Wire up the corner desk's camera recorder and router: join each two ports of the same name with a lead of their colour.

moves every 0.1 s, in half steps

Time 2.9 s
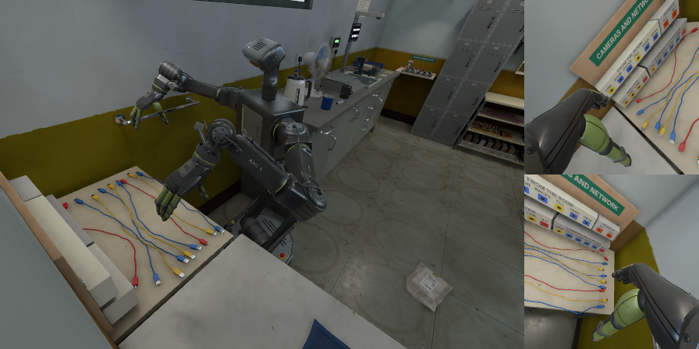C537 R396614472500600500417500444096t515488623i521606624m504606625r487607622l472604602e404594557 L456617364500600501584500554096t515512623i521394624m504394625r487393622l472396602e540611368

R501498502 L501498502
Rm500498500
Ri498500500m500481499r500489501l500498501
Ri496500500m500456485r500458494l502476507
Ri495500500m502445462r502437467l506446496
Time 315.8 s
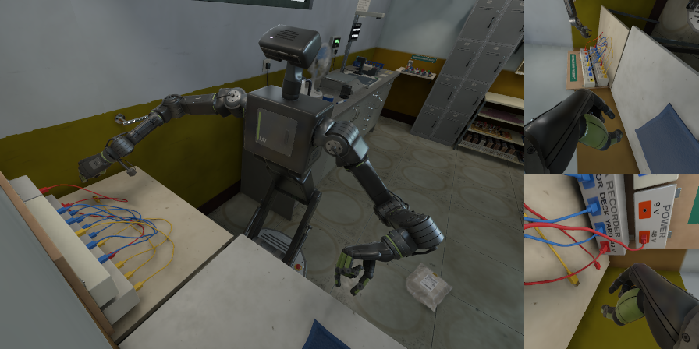C537 R335671443446574539442500419013t515527625i515567625m506543574r491540566l479539559e410609508 L565642325466573441587500451013t516472625i515434626m506456574r490459566l479461559e626642396

R492568477501504502500e499538452
R496546485500502500500
R498520492
hold
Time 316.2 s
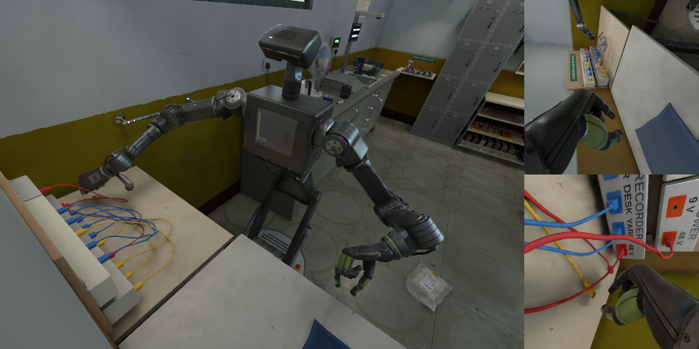C537 R334682440446574541439501420013t515527625i515567625m506543574r491540566l479539559e410616500 L565642324466573441587500451013t516472625i515434626m506456574r490459566l479461559e626642396

R502498501499500502500
hold
R502498499500500500500
hold
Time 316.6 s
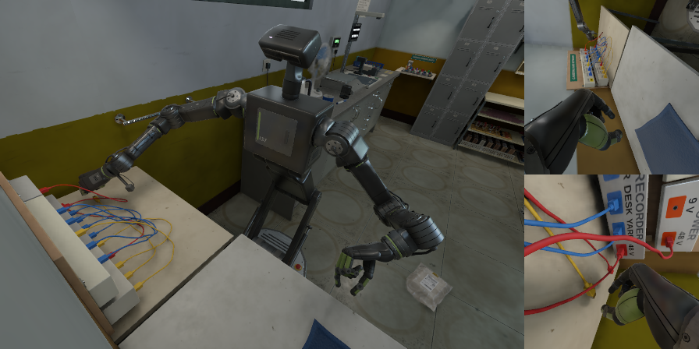C537 R334682439446573541439500420013t515527625i515567625m506543574r491540566l479539559e410616500 L565642324466573441587500451013t516472625i515434626m506456574r490459566l479461559e626642396

hold
R504512499500502500500
R505526496
R505528496500502500500
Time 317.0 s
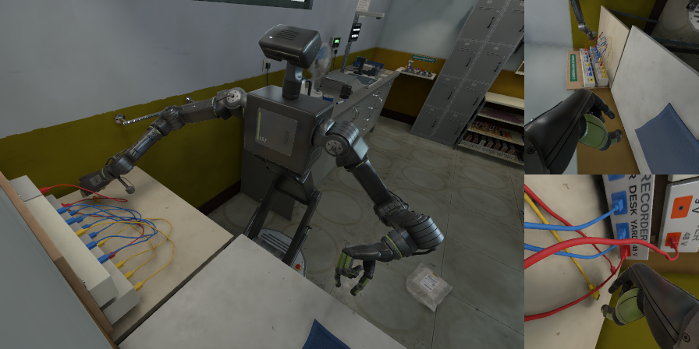C537 R334685439446573542439500421013t515527625i515567625m506543574r491540566l479539559e411618499 L565642324466573441587500451013t516472625i515434626m506456574r490459566l479461559e626642396

R504524499
R506518498
R507514496
R510508493
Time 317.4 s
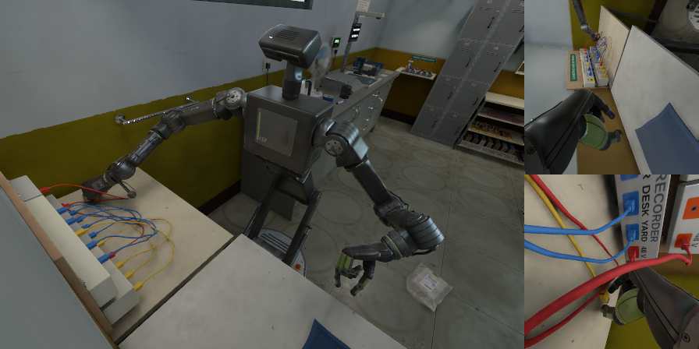C537 R335690438447573542438500421013t515527625i515567625m506543574r491540566l479539559e411620497 L565642324466573441587500451013t516472625i515434626m506456574r490459566l479461559e626642396

R516502489
R518502489
R514504490
R509504495
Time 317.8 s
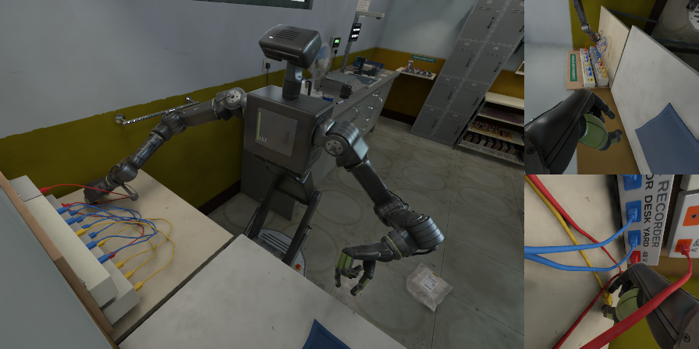C537 R338691436446573542438500421013t514527625i515567625m506543574r491540566l479539559e412621496 L565642324466573441587500451013t516472625i515434626m506456574r490459566l479461559e626642396

Rt502500500
R504502499
hold
Rt503500500
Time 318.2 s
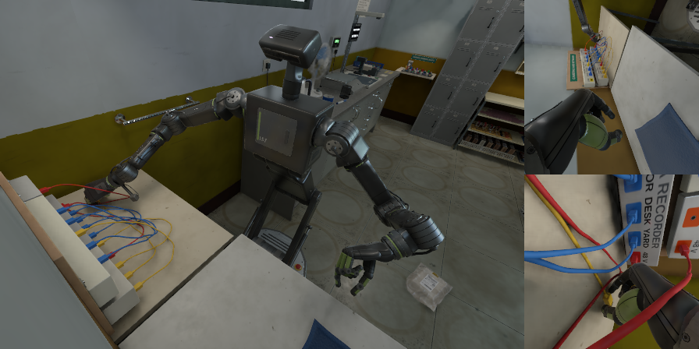C537 R338691436446573542438500422013t514527624i515567625m506543574r491540566l479539559e412621496 L565642324466573441587500451013t516472625i515434626m506456574r490459566l479461559e626642396

Ri501498500
hold
Rt502505500i501494500
R502500501
R501498502t501505500i501493500
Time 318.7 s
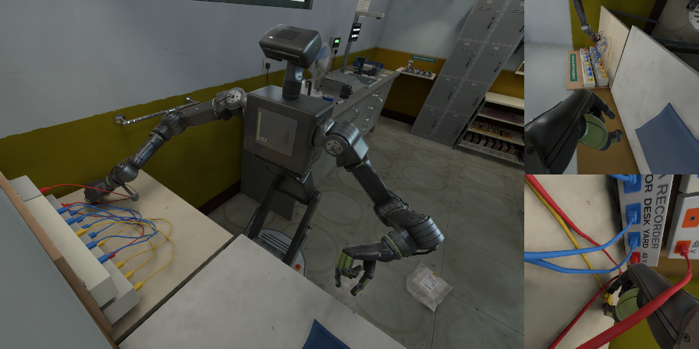C537 R339691436446573542438500421007t515531625i515563626m506543574r491540566l479539559e412621496 L565642324466573441587500451013t516472625i515434626m506456574r490459566l479461559e626642396

Rt501505500i501493500
Rt500505500i500493500
Rt500501500i500495499
R501496504t501515495i503483494m500500499r499500499l500500499
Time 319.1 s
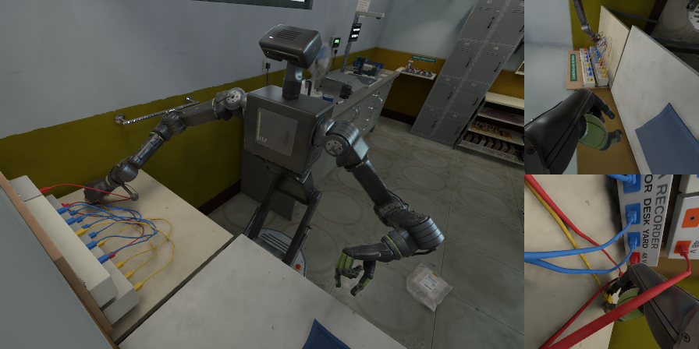C537 R338690436447573542438500421004t515532625i515559626m506544574r491540566l479539559e412621496 L565642324466573441587500451013t516472625i515434626m506456574r490459566l479461559e626642396

R504480505t503527490i505472488m500500497r499500497l500500497
R510460506r500500497
R536450519500496500500t502519494i503481493m500500497r500500497l501500497
R566452536500492500500m501500497r500500497
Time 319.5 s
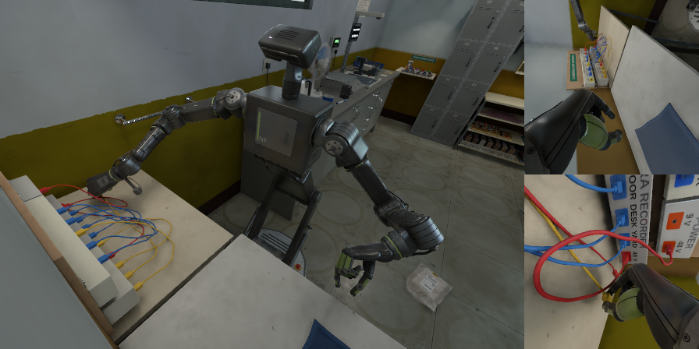C537 R344683439446573541440500420002t515534625i517558626m506544571r490540562l479539556e411617502 L565642324466573441587500451013t516472625i515434626m506456574r490459566l479461559e626642396

R581456546500490500500t502520493i503479492m501500497l501501498
R583458545500488500500t502524491i503475489m500500497r500500497l500500498
R583460543502488499500t503527489i501472487m500500497l500500498
R583460543502488499500t506529487i500470484m500500497r500501497l500500498
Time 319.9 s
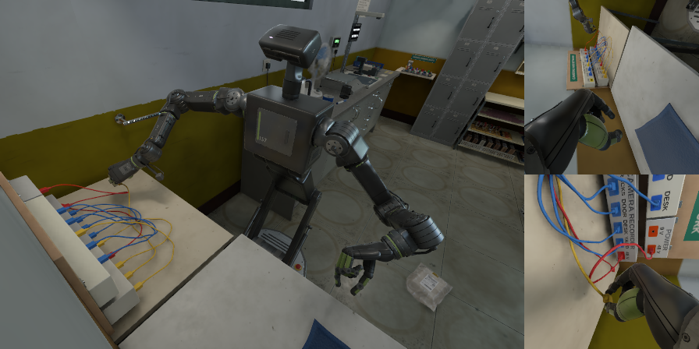C537 R362674448442573536447500415001t510535624i518558626m506544567r490540559l479540553e413605519 L565642325466573441587500451013t516472625i515434626m506456574r490459566l479461559e626642396

R587458536500486500500t508532486i503466482m500500497l500501498
R588458523499484498500t509535483i506464479m500500497
R588458496501478498500m500501498r500501499l500501499
R585458470502472499500i507464480m500501498l500501499
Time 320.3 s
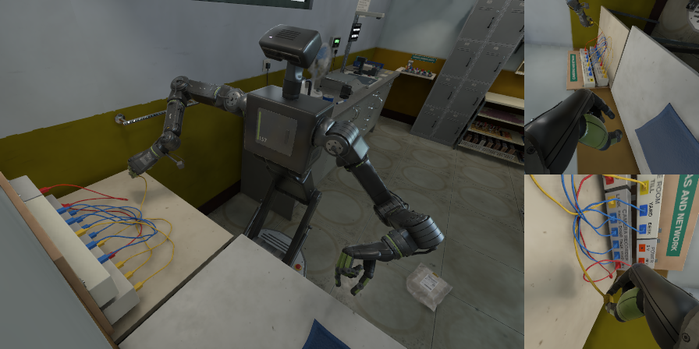C537 R380664450437573526461500408001t509535624i516557626m507544564r490542557l478541552e416593528 L565642325466573441587500451013t516472625i515434626m506456574r490459566l479461559e626642396

R576464445500468500500r500501499
R567468427500466500500t510532485i506467482r499501499
R563470420501464498500t510529488i506470485
R561470421499464498500t509521493i504477491m500501499r500501499l500501499
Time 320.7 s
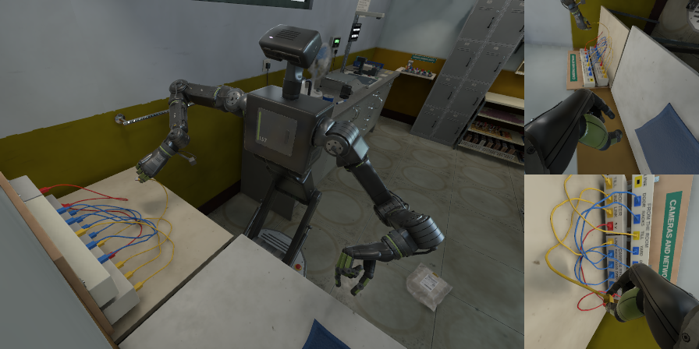C537 R395657434433573509486500401001t509535624i516557626m507545563r490542556l478542551e415596526 L565642325466573441587500451013t516472625i515434626m506456574r490459566l479461559e626642396

R561470421500464500500t509517495i503481493r500501499
R561470421500464500500e484532457
R560470419500464500500t506519494
R556470418500466500500
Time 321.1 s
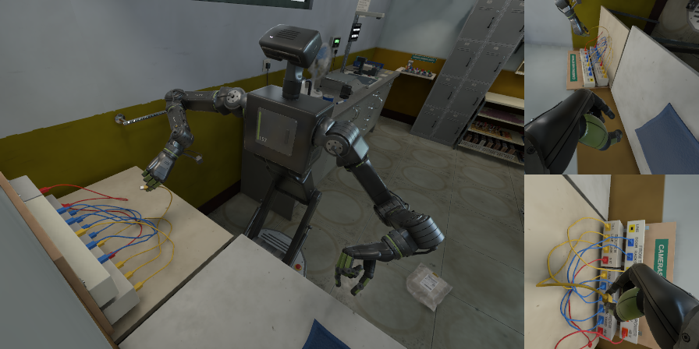C537 R409650415432573491514501401003t512534625i519558627m507546562r490543555l478543550e411604516 L565642325466573441587500451013t516472625i515434626m506456574r490459566l479461559e626642396

R549474416499466498500t504520493i501479491m500499501
R544478411499466498500l501499501
R536482405498466501500t505524491i502476489
R529486403498466501500t506527489i504473487
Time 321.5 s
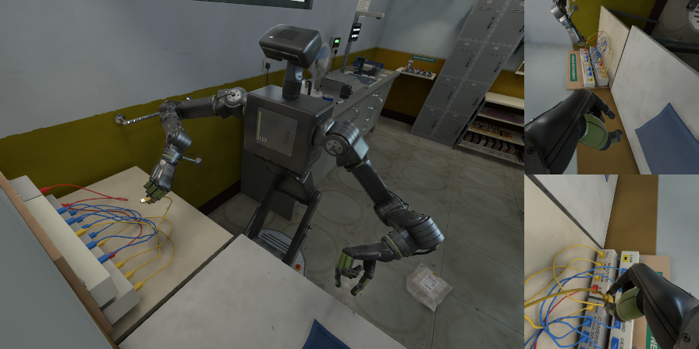C537 R418646394437573474539500408002t511534624i517557626m507545563r490543555l478542551e409611501 L565642324466573441587500451013t516472625i515434626m506456574r490459566l479461559e626642396

R522488402500466500500t507530487i505470485e492510421
R518488401500468500500t508533485i506467482e494502421
R516488400498468499500t509536483i507464480e499500421
R516490400498468499500e504496418
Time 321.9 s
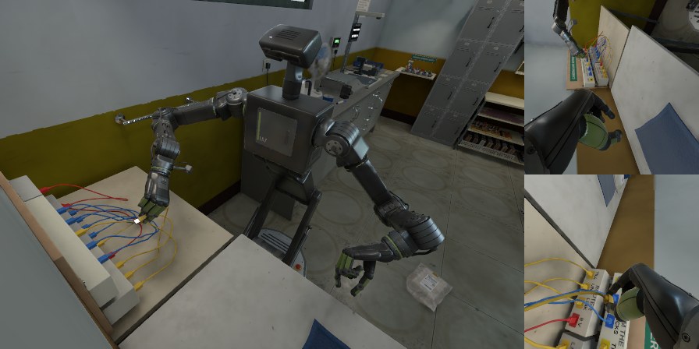C537 R423644371446573459560500420001t509535624i516557626m507545563r490543555l478542551e408613482 L565642324466573441587500451013t516472625i515434626m506456574r490459566l479461559e626642396

R514492401500468500500
R510498404500470500500
R497518416498474501500
R483538432498478501500
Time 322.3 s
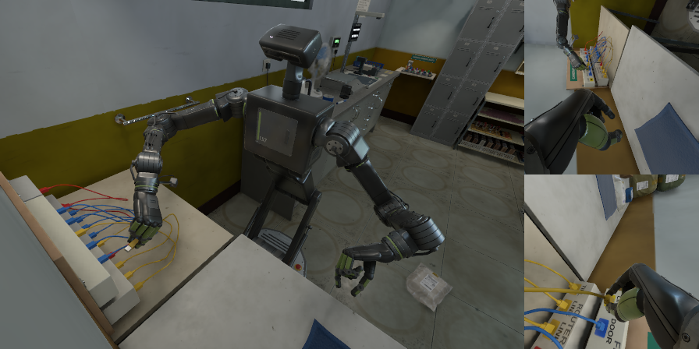C537 R425647349456573449576501435001t507535624i516556626m507545563r490543555l478542551e411611464 L565642324466573441587500451013t516472625i515434626m506456574r490459566l479461559e626641396

R477542456498486501500
R479532477498492499500
R488520493t513533485i506468483
Rt512525491i504476489m500501499l500500499
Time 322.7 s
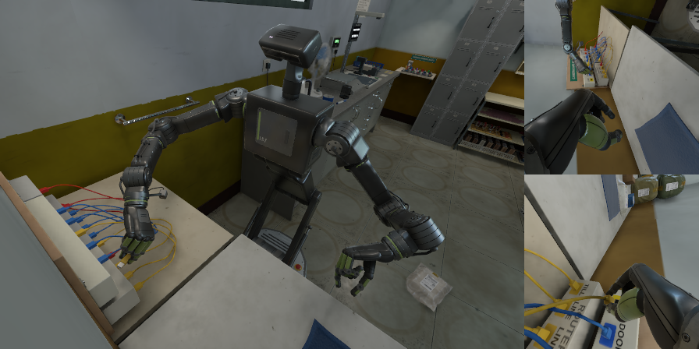C537 R422653344459573446579499439001t507535624i517556626m507545563r490543555l478542551e413614459 L565642324466573441587500451013t516472625i515434626m506456574r490459566l479461559e626642396

Rt512518494i503483493
hold
hold
Rt507519494m500499501l500500501
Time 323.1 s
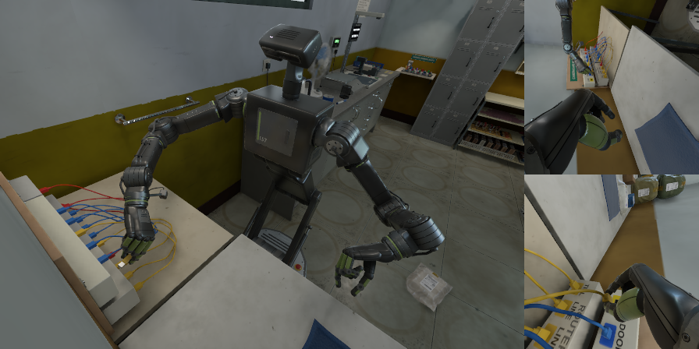C537 R422653344459573446579500439002t512534624i519558627m507546562r490543555l478542550e413614459 L565642324466573441587500451013t516472625i515434626m506456574r490459566l479461559e626642396

hold
R499498504
hold
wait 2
R497498505
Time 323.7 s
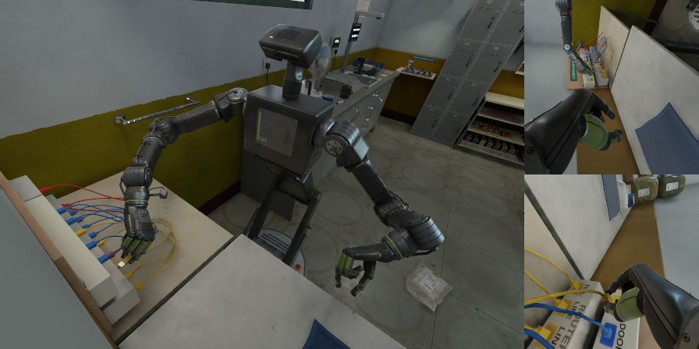C537 R422653344459573446579500439002t512534624i520558627m507545563r490543555l478542551e413614459 L565642324466573441587500451013t516472625i515434626m506456574r490459566l479461559e626642396

R494498508 B500500503
R491498513500502500500 B500500506
R488498516500504500500 B500500509
R483498519500504500500 B500500511
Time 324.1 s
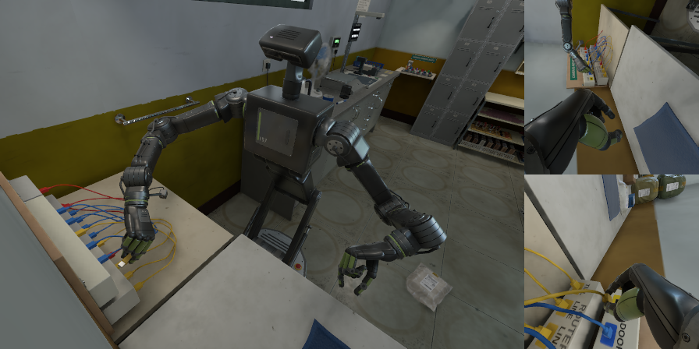C537 R422653344459573446580500439002t512534624i520558627m507545563r490543555l478542551e413614459 L568642325467573440588500452013t516472625i515434626m506456574r490459566l479461559e627642398

R477496523500506500500 B500500513
R475496528500508500500 B500500515
R471498531500508500500 B500500517
R470498533500508500500 B500500519
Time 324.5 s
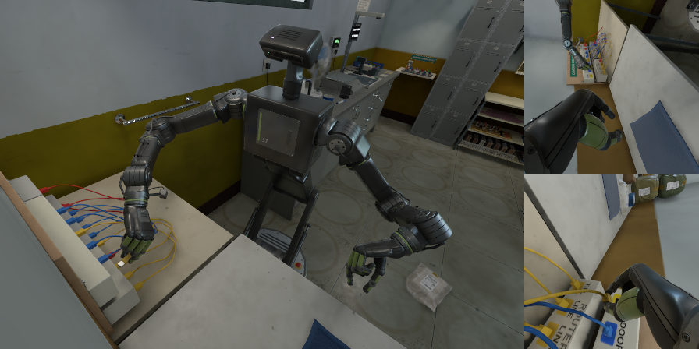C537 R421653345458573446579500439002t512534624i520558627m507545563r490543555l478542551e411613459 L575642327470573439590500457013t516472625i515434626m506456574r490459566l479461559e630642402

R468498536500508500500 B500500521
R467498536500508500500 B500500522
R465498539500508500500 B500500522
R463498539500510500500 B500500522
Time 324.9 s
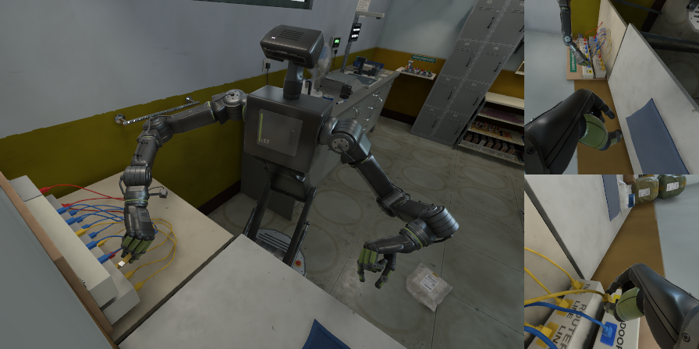C537 R421653345459573446579500439002t512534624i520558627m507545563r490543555l478542551e408613459 L584642330474573437593500463013t516472625i515434626m506456574r490459566l479461559e634642408

R463498539500510500500 B500500523
R465498537500508500500 B500500523
R467498536500508500500 B500500521
R470498533500508500500 B500500520
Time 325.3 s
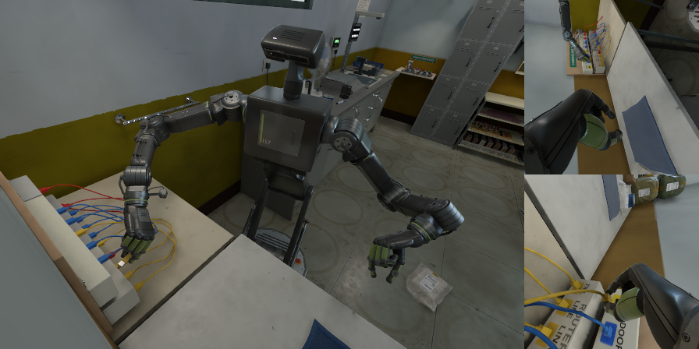C537 R421653345459573446579500439002t512534624i520558627m507545563r490543555l478542551e406611458 L593642334479573435595500469013t516472625i515434626m506456574r490459566l479461559e637642415

R471498531500508500500 B500500519
R473498530500508500500 B500500517
R474498526500506500500 B500500515
R481496522500504500500 B500500513
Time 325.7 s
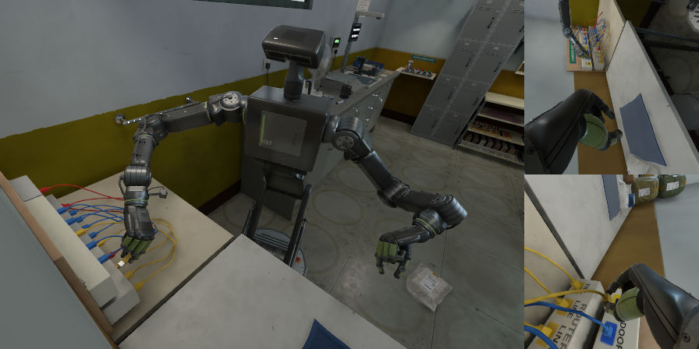C537 R421653345459573446579500439002t512534624i520558627m507545563r490543555l478542551e404610458 L599642337482573434597500474013t516472625i515434626m506456574r490459566l479461559e640642421

R485498519500504500500 B500500511
R487498514 B500500508
R492498508500502500500 B500500505
R497498505
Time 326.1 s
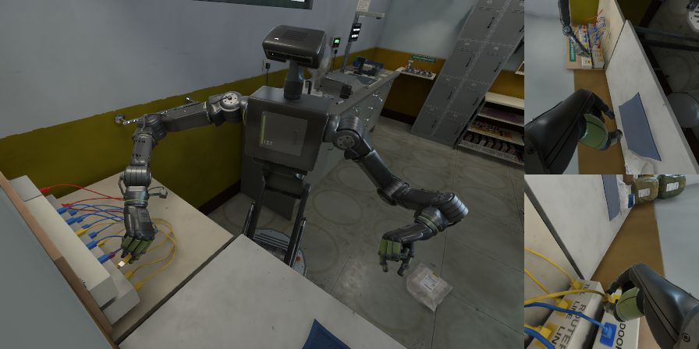C537 R421653344459573446579500439002t512534624i520558627m507545563r490543555l478542551e404609457 L602642338484573434597500476013t516472625i515434626m506456574r490459566l479461559e641642424

hold
hold
R501496496503502497500
R502494491506502492500
R504494486507502490500
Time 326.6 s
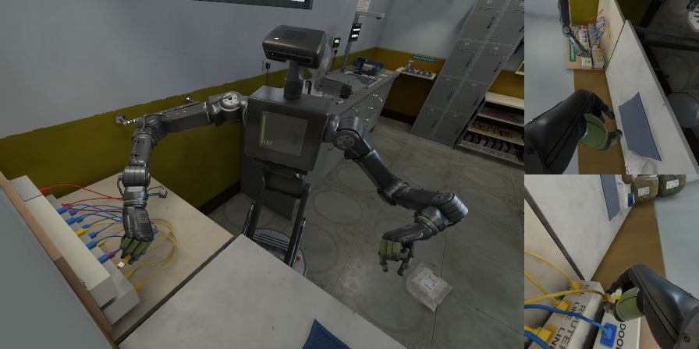C537 R422653344460576448579499438002t512534624i520558627m507545563r490543555l478542551e404609456 L602642338484573434597500476013t516472625i515434626m506456574r490459566l479461559e641641424

R504494486508504492500t507519494
R503492487508504492500
R504492486509502489500
R502494485509504489500
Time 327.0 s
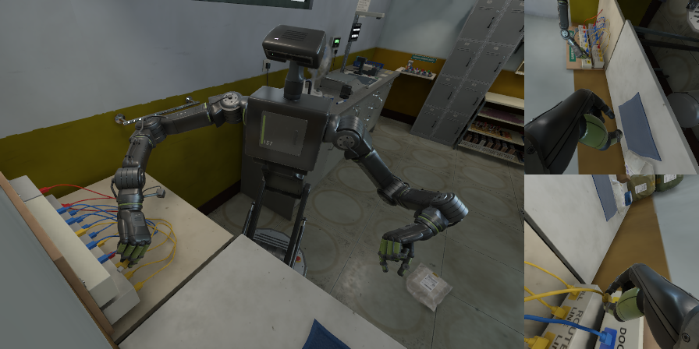C537 R423652340465582455577498437002t512534625i520558627m507545563r490543555l478542551e405609450 L602642338484573434597500476013t516472625i515434626m506456574r490459566l479461559e641641424

R502494485507504490500
R498494486506502492500
R494494485
R495496491
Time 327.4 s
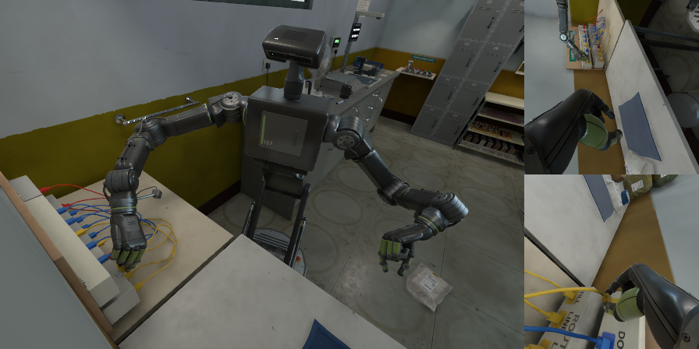C537 R422652337469586459576497435002t513534625i520558627m507545563r490543555l478542551e407609445 L602642338484573434597500476013t516472625i515434626m506456574r490459566l479461559e641641424

R498498499500500500500
hold
hold
R498494501
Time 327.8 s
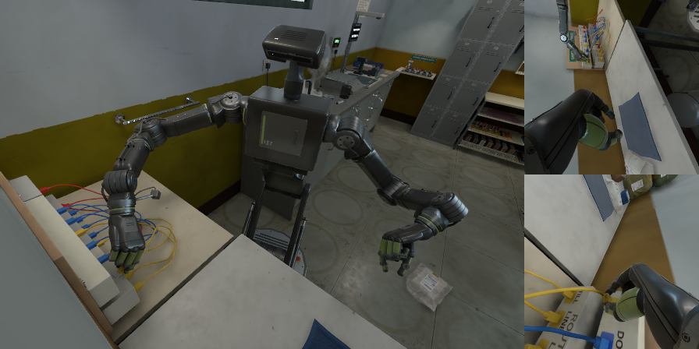C537 R422652336469586459576497435002t513534625i520558627m507545563r490543555l478542551e407609445 L602642338484573434597500476013t516472625i515434626m506456574r490459566l479461559e641642424

R496490499
R495492497
R495496497
R495498497
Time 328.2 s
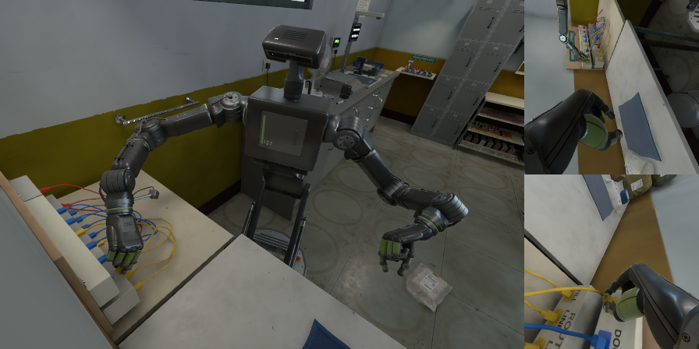C537 R421651335469586459576497435002t513534625i520558627m507545563r490543555l478542551e407609444 L602642338484573434597500476013t516472625i515434626m506456574r490459566l479461559e641642424

R496498495
R496496495
R496496495
hold
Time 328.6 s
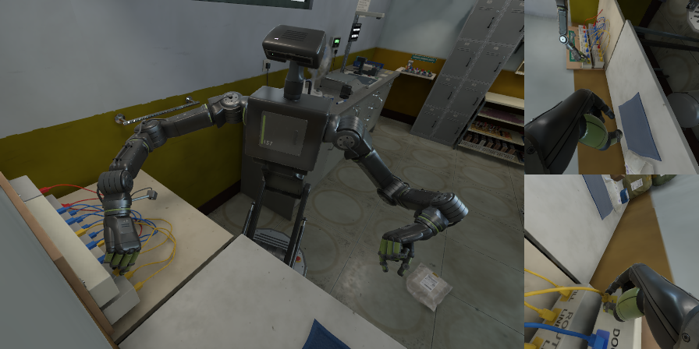C537 R421651334469586460576497435002t513534625i520557626m507545563r490543555l478542551e408609443 L602642338484573434597500476013t516472625i515434626m506456574r490459566l479461559e641642424

Rt506523492i500478491l501500500
Rt506527489i501475488
Rt507530487i502472486
Rt507533485i504469484
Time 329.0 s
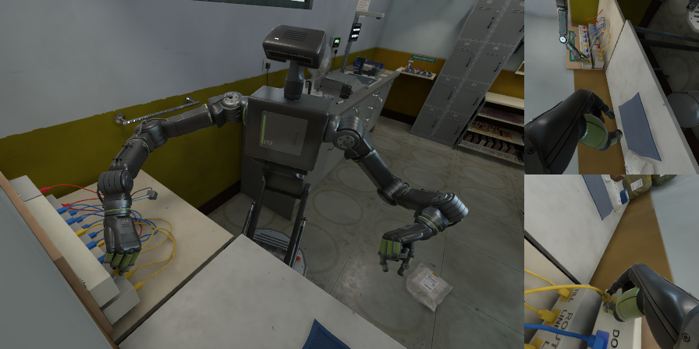C537 R421650334469586460576497435002t513534625i517557626m507545563r490543555l478542551e408609442 L602642338484573434597500476013t516472625i515434626m506456574r490459566l479461559e641641424

Rt507536482i506467482
Rt507538481i507466481
Rt507537482
R497498505
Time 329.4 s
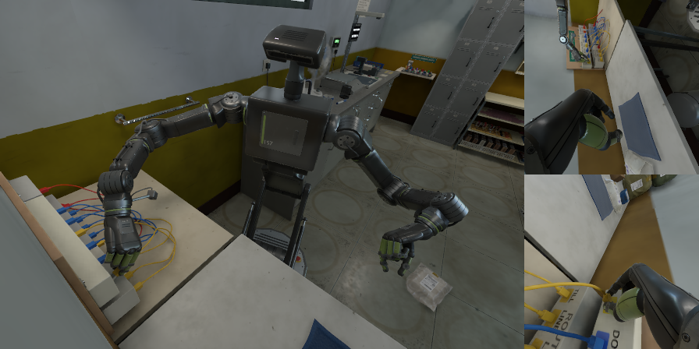C537 R421651334470586460576497435002t513534625i516557626m507545563r490543555l478542551e408609442 L602642338484573434597500476013t516472625i515434626m506456574r490459566l479461559e641641424

R503500512
R510500520t507534484i506468483
R515500525t506526489i505475489m500501499
R518500528t505519494i503483494
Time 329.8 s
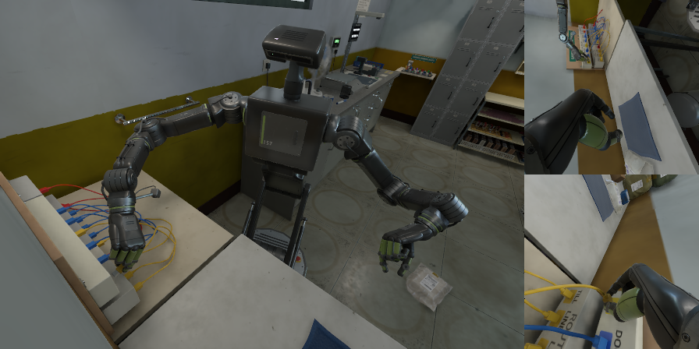C537 R423651337469586459576497435002t512534625i516557626m507545563r490543555l478542551e407609446 L602642338484573434597500476013t516472625i515434626m506456574r490459566l479461559e641641424

R520502528t505520493
R514500519t504520493i503482493
Rt503519494m500499501
hold
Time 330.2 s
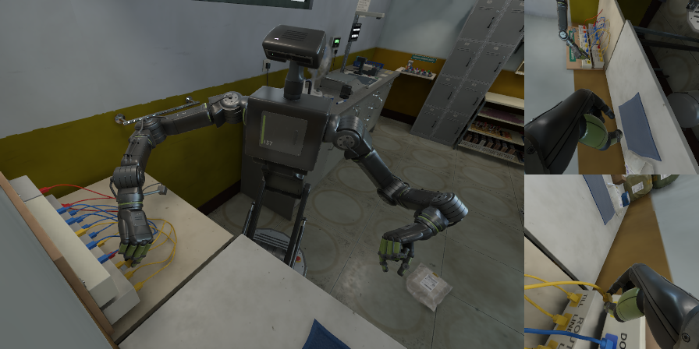C537 R425651341469586459576497435003t512534624i516558626m507546562r490543555l478542551e406609449 L602642338484573434597500476013t516472625i515434626m506456574r490459566l479461559e641642424

hold
hold
hold
R501496502
R502496501
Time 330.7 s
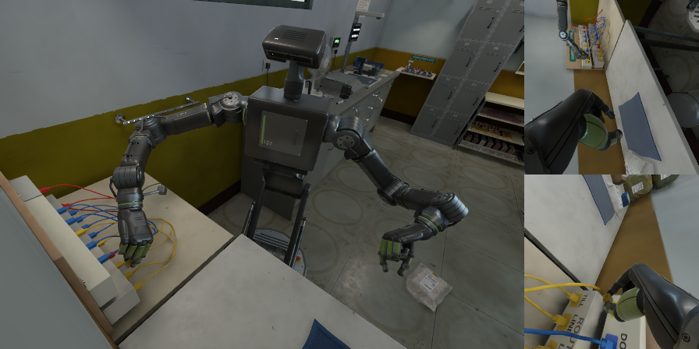C537 R425651341469586459576497435003t512534625i516558626m507545563r490543555l478542551e406609449 L602642338484573434597500476013t516472625i515434626m506456574r490459566l479461559e641641424

hold
hold
Rt503519494i504481493
hold
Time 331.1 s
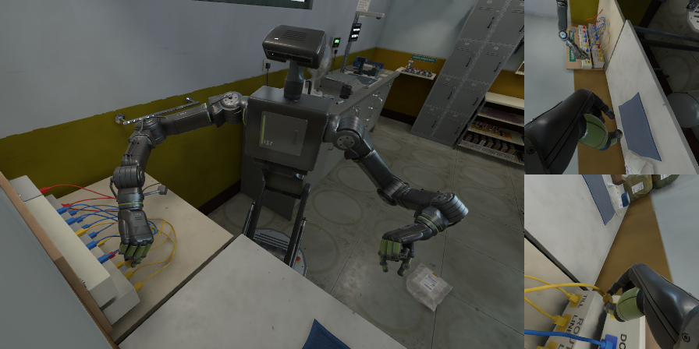C537 R426651341469586459576497435002t511534625i517558626m507545563r490543555l478542551e406609449 L602642338484573434597500476013t516472625i515434626m506456574r490459566l479461559e641642424

R498498501498500501500
R498500499493500506500
R496502499490500509500
R496502499488498510500
